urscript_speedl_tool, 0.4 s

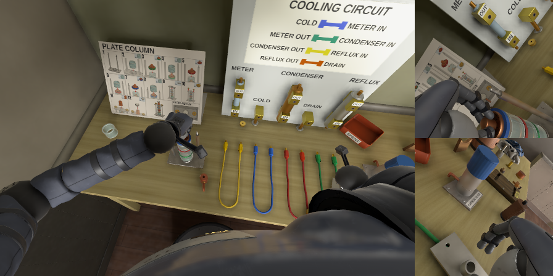R 507 692 176, 5 100 0, 100 -5 -4, 38, tips 15 20 124, 24 73 125, 6 73 125, -10 40 66, -21 39 59. L -85 565 342, -15 98 14, -38 8 -92, 9, tips 14 -35 124, 24 -57 125, 6 -60 125, -10 -43 56, -22 -42 51. Base. Head -15 60. Camera 753, 0 86 51, 100 0 0

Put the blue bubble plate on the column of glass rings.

speedl(in_tool([0.000, 0.000, 0.000, 0.00, 0.00, 0.00]), a=5) # right
rq_move(154) # right
set_thumb([0.000, 0.000, 0.000]) # right
set_index([0.000, 0.000, 0.000]) # right
set_middle([0.000, 0.000, 0.000]) # right
set_ring([0.000, 0.000, 0.000]) # right
set_little([0.000, 0.000, 0.000]) # right
speedl(in_tool([0.003, 0.000, 0.018, 0.00, 0.00, 0.00]), a=5) # left
rq_move(255) # left
set_thumb([0.000, 0.000, 0.000]) # left
set_index([0.000, 0.000, 0.000]) # left
set_middle([0.000, 0.000, 0.000]) # left
set_ring([0.000, 0.000, 0.000]) # left
set_little([0.000, 0.000, 0.000]) # left
set_base([0.000, 0.000, 0.000])
set_head([0.00, 0.00])
